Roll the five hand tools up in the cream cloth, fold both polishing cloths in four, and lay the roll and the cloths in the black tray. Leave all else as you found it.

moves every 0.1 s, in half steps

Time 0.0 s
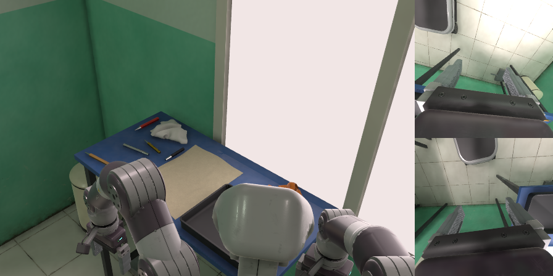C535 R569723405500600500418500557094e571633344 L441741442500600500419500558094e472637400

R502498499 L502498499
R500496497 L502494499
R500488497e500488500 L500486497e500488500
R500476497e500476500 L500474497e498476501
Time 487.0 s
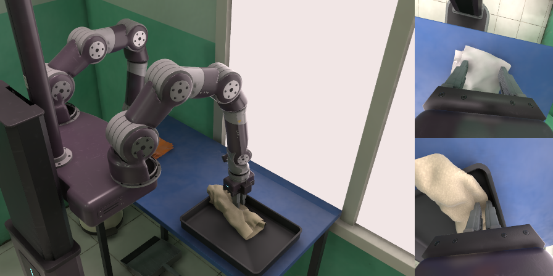C535 R532762522506600507579491560013e512639506 L425762569477594475427500568069e440639587

hold
hold
hold
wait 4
L499492498
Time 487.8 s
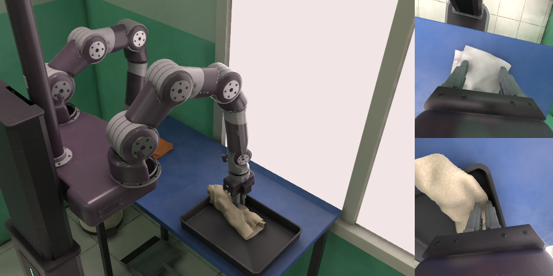C535 R532762522506600507579491560013e512639506 L425762569477594475427500568069e440639587

L500482500
L502466503501500502500
L507454505501502502494
L511450511503504498500
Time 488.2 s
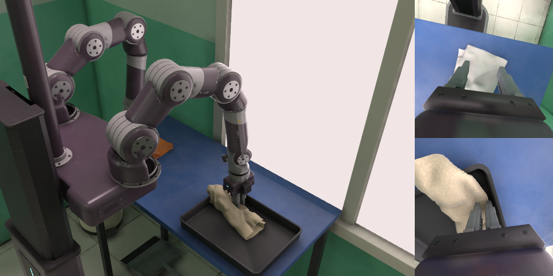C535 R532762522506600507579491560013e512639506 L426754570477594476427500569063e440632585

L516450520503506495490
L521452530504508492500
L521456534505512491490
L524460537507512489500
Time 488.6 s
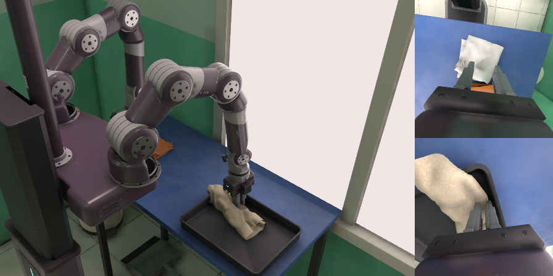C535 R532762522506600507579491560013e512639506 L431745577481596481433501574043e436621583

L524460534505510491490
L523460533507510492500
L522462531507510492497
L516472523505508493500
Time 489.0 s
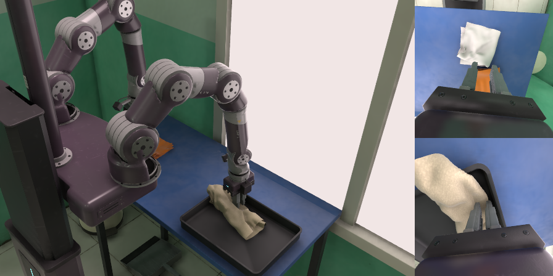C535 R532762522506600507579491560013e512639506 L435737583486598486438502578030e433613580

L510482515502506496500
hold
hold
L499498498
L499498498
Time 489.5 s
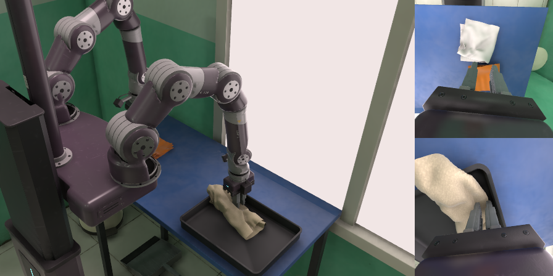C535 R532762522506600507579491560013e512639506 L437735586487598487440502580030e432611580

hold
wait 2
L499500498
hold
hold
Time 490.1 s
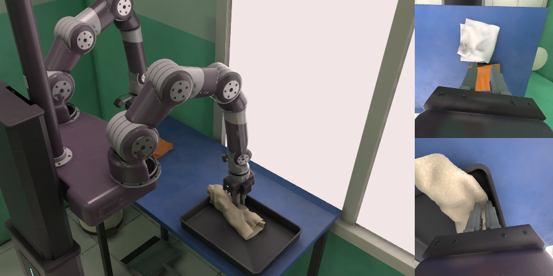C535 R532762522506600507579491560013e512639506 L437735585487598487440502580030e432611580

hold
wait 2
R499500498
hold
R499502498
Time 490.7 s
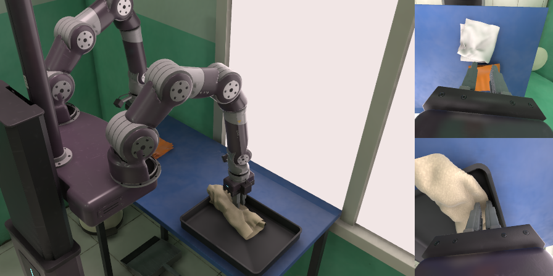C535 R532762522506600507579491560013e512639506 L437735585487598487440502580030e432611580

R497502500500500500496
hold
R498502497500500500497 L499498498
R498502497
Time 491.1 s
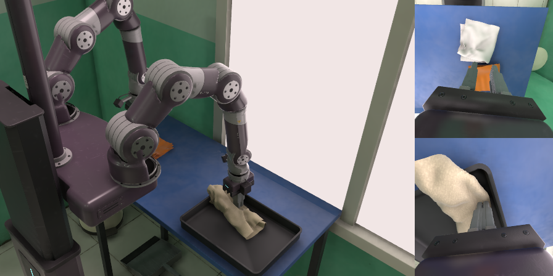C535 R531762521505600507579492560002e512639506 L437735585487598487440502580030e432611580

R498502497502500499505
R498502497
R496502495500500500495 L499498498502500499500
R496502495
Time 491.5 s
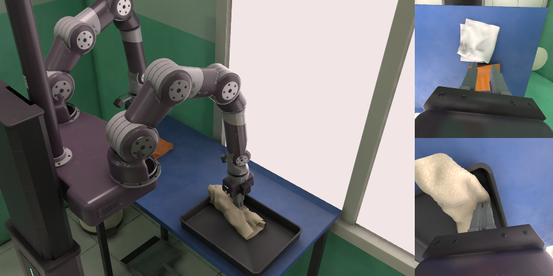C535 R531763521506600507579491560000e511639505 L437735585488598488440502580030e432611580

R498502497
hold
hold
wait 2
R498498497498500501500
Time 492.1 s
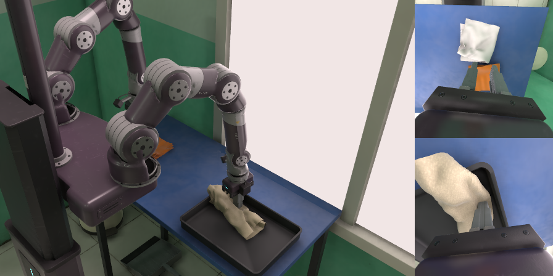C535 R531762521506600507579491560000e511639505 L437735585488599488440502580030e432611579

R499492496
R498484494497500502500
R498474491497500502500
R500468490495500504500
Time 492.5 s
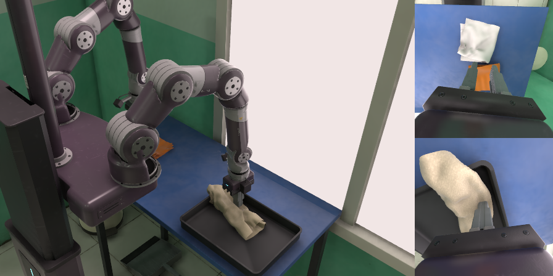C535 R531759520504600505580493560000e513635506 L437735585488599488440502580030e432611579

R500468490495500504500
R500470487495500504500
R502470486497500502500
R502472483497500502500
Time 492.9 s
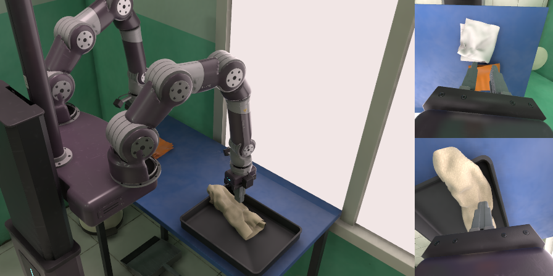C535 R531753517502600502580497560000e513629505 L437735585488599488440502580030e432611579

R504472482497500502500
R504472482
R503474485498500501500
R500482487
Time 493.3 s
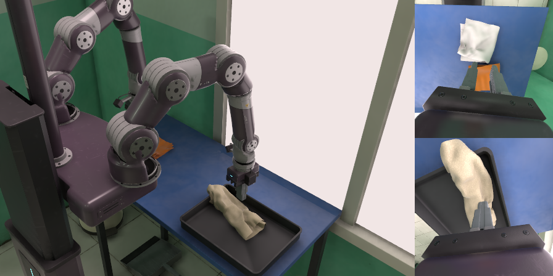C535 R532747514501600501580499560000e513624502 L437735585488599488440502580030e432611579

R499488493498500501500
R500494497
hold
hold
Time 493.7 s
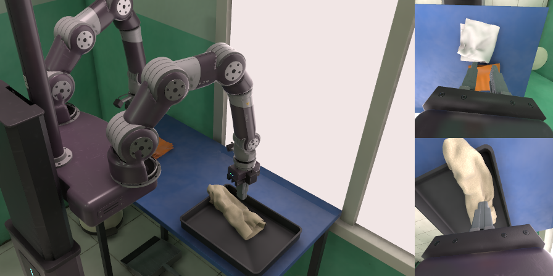C535 R533746513500600500580500560000e513623501 L437735585488599488440502580030e432611579

R497498500500496500500
R497500500500488500510
R497500502500478500507
R497500505500470500500
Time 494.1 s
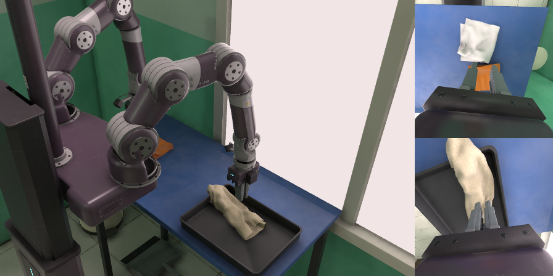C535 R532746513500600500574500567008e513623501 L437735585488599488440502580030e432611579

R498502507500466500500
R498502507500464500508
R497500505500462500500
R497500505500462500504
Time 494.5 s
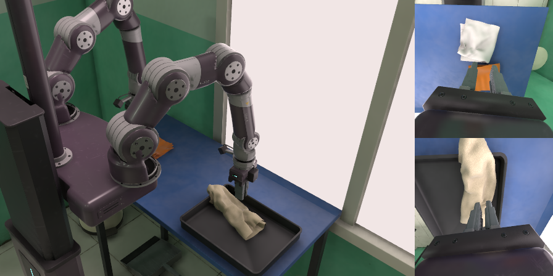C535 R532747515500600500556500583012e513624502 L437735585488599488440502580030e432611579

R497502505500462500500
R498502507500462500503
R498502507500464500500
R497502505500464500504
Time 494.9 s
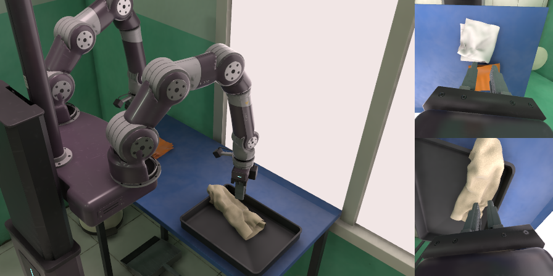C535 R532747516500600499527501596019e512625504 L437735585488599488440502580030e432611579

R497500505500464500500
R498500507503462500504
R498502507503462500500
R497502505500464500503
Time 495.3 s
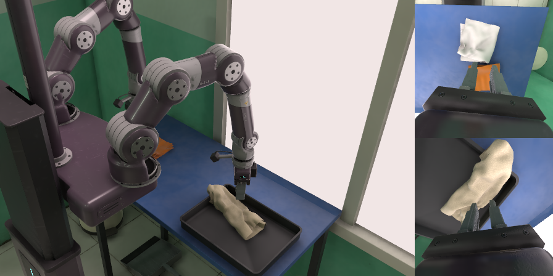C535 R532748518500600500499500600027e512625505 L437735585488599488440502580030e432611579

R497502505500464500500
R497502505500464500504
R498504504500462500500
R498504504500462500500
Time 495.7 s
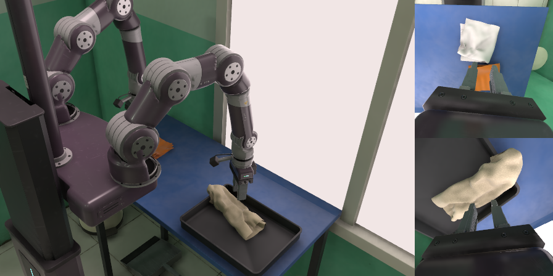C535 R531749519500600500470500596034e512626506 L437735585488599488440502580030e432611579

R498508507500464500500
R497516510500464500500
R496526511500464500500
R495530509502468499503
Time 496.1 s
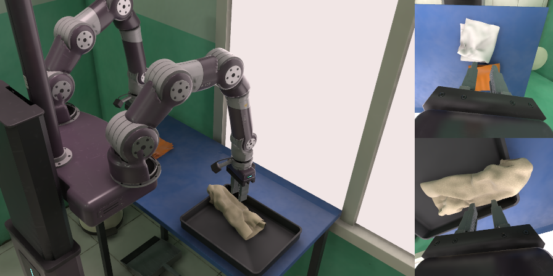C535 R531753521499600499445500584034e513630508 L437735585488599488440502580030e432611579

R498524507502476499500
R498516504500484500500
hold
R499500498
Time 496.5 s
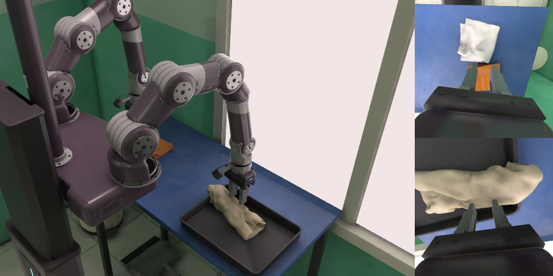C535 R531757523500600499435500576037e513634509 L437735585488599488440502580030e432611579

hold
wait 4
R499500498
R499504498
R498506501502498499500
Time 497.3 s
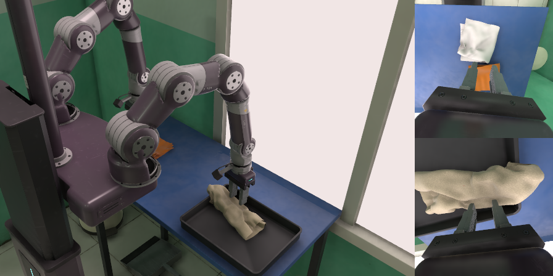C535 R531758522500600500435500576037e513634509 L437735585488599488440502580030e432611579

R498508501
R499510498
R499510498
R500510500
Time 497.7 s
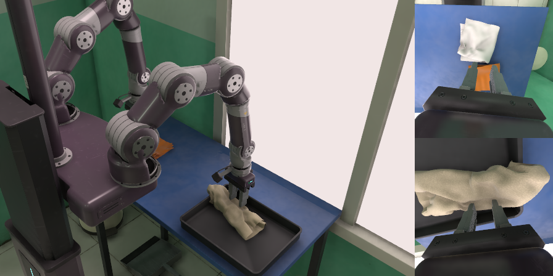C535 R531760523500600500434500575037e514636510 L437735585488599488440502580030e432611579

R499510498
R499508498
R498506501500500500497
R498504501502500499496
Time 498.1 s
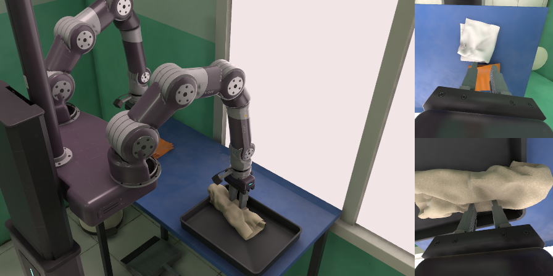C535 R531762523500600500434500575036e514639510 L437735585488599488440502580030e432611579

R499502498
R499500498500500500503
R499500498
hold
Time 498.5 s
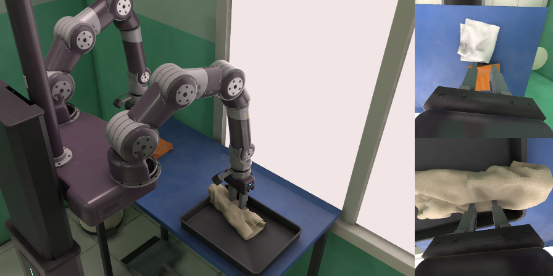C535 R531763523500600500434500575036e514639510 L437735585488599488440502580030e432611579

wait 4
R499502498
hold
hold
R499502498500500500493
hold
hold
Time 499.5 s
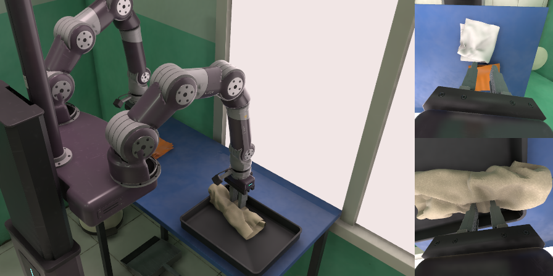C535 R531763523500600500434500575029e514639510 L437735585488599488440502580030e432611579

hold
R499502498500500500497
hold
hold
hold
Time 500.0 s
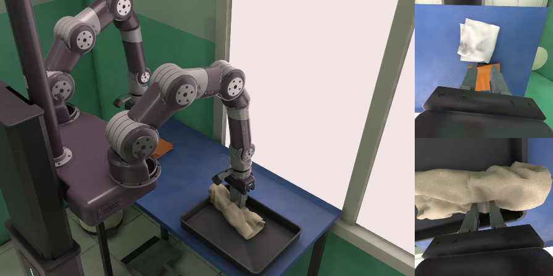C535 R531763523500600500434500575027e514639510 L437735585488599488440502580030e432611579

R497502500502500499494
hold
R499504498
R499502498
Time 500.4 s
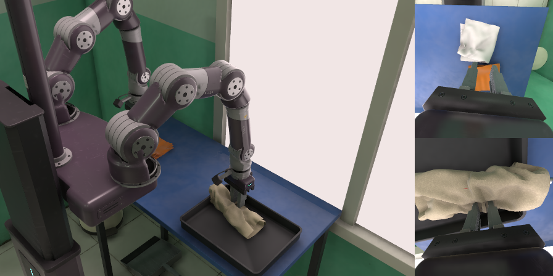C535 R531763523500600501434500575021e514639510 L437735585488599488440502580030e432611579

R499502498500500500496
hold
hold
hold
R499502498500500500495
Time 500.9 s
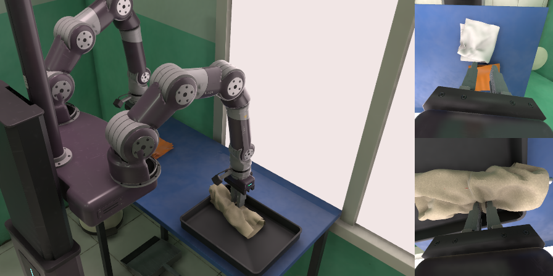C535 R531763523500600501434500576017e514639510 L437735585488599488440502580030e432611579

hold
hold
hold
R497502500500500500496
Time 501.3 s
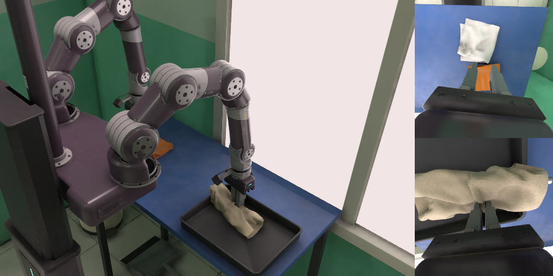C535 R531762523500600500435500576009e514639510 L437735585488599488440502580030e432611579

hold
hold
hold
R499502498500500500497
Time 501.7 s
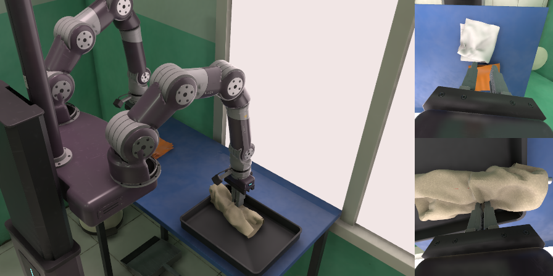C535 R531762523500600500434500575006e514639510 L437735585488599488440502580030e432611579

hold
hold
hold
hold
R499504498500500500490
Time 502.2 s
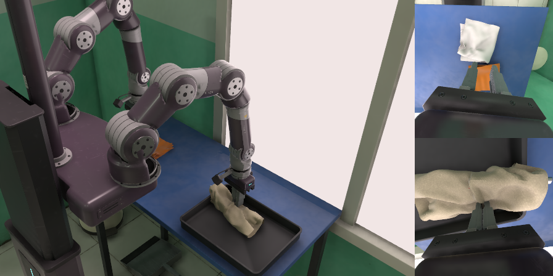C535 R531762523500600500434500575004e514639510 L437735585488599488440502580030e432611579

R499502498
hold
hold
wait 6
R498500497
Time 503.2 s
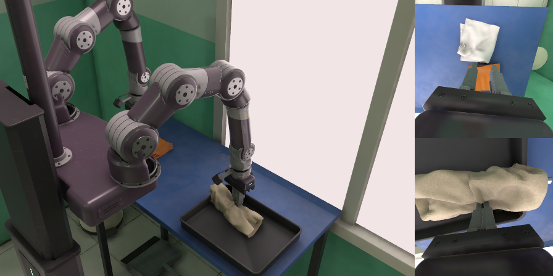C535 R531762523500600500434500575004e514639510 L437735585488599488440502580030e432611579

R498496494
R498490491
R499484488
R499480486
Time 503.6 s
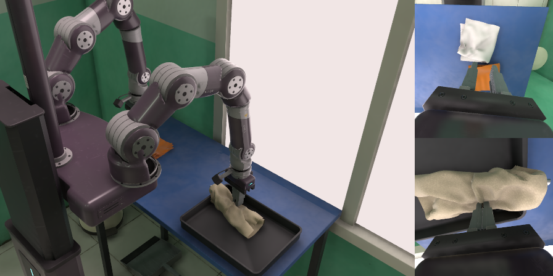C535 R531761521500600500434500575004e514637509 L437735585488599488440502580030e432611579

R499480486
R500480484
R501482482498500501500
R502482480
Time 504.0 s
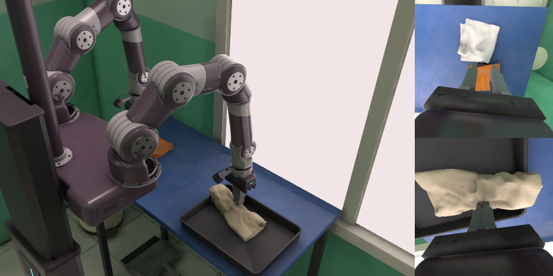C535 R531757518500600500434500575004e514633506 L437735585488599488440502580030e432611579

R502484480497500502500
R504486479
R504486479497500502500
R504486479497500502500
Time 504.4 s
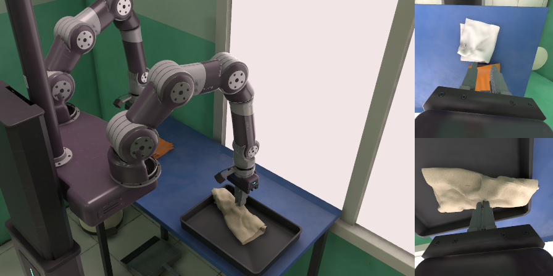C535 R532754514499600499434500575004e515630503 L437735585488599488440502580030e432611579

R504484479497500502500
R502482480
R502480483498500501500
R500480487498500501500
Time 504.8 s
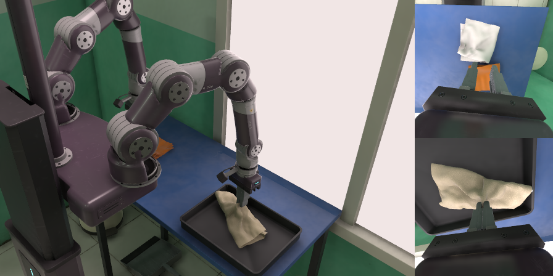C535 R533751510497600497434500575004e516627501 L437735585488599488440502580030e432611579

R500478490
R500476490
R498474491
R497474492
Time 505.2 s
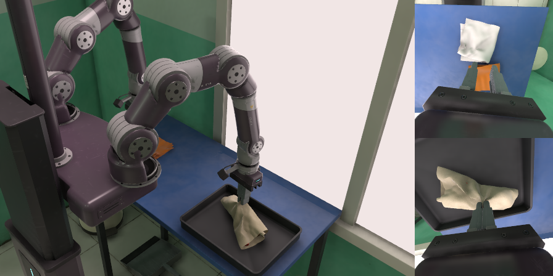C535 R533746508497600497434500575004e515623498 L437735585488599488440502580030e432611579

R496472495
R496474495
R496474495
R498474494
